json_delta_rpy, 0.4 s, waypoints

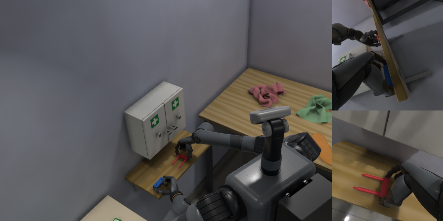R 717 -93 20, -10 31 -95, 98 20 -4, 39, tips 14 8 124, 27 82 125, 6 44 72, -13 40 64. L 631 122 17, 87 44 -21, -47 87 -12, 41, tips 13 -8 124, 27 -87 125, 6 -44 72, -13 -40 64. Base. Camera -504 701 1501, 68 -40 -62, -56 -82 -9

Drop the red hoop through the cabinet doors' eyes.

{"right": {"position": {"x": -12.0, "y": -2.4, "z": 41.1}, "rotation": {"roll": -3.1, "pitch": -8.2, "yaw": 11.7}, "grip": 0.24, "thumb": {"thumb_x": 7.0, "thumb_y": 38.0, "thumb_z": -8.0}, "index": {"index_x": -3.0, "index_y": -37.8, "index_z": -11.0}, "middle": {"middle_x": 0.0, "middle_y": 0.1, "middle_z": -5.0}, "ring": {"ring_x": 0.0, "ring_y": 0.1, "ring_z": -5.0}}, "left": {"position": {"x": -0.4, "y": 0.1, "z": 0.3}, "grip": 0.27, "thumb": {"thumb_x": 7.2, "thumb_y": -38.4, "thumb_z": -7.9}, "index": {"index_x": -3.0, "index_y": 39.0, "index_z": -9.0}, "middle": {"middle_x": 0.0, "middle_y": 0.0, "middle_z": -4.0}, "ring": {"ring_x": 0.0, "ring_y": 0.0, "ring_z": -4.0}}, "base": {"forward": 0.1, "left": 0.0, "turn_left": 0.0}}
